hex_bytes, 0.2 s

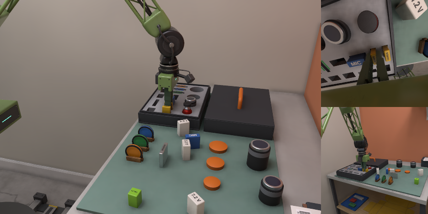R 25 454 918, -1 100 0, -28 -1 -96, 11. Base. Camera 1332, 0 44 90, 100 1 0

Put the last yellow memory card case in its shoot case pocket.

8007FD813800800800FFF800800800
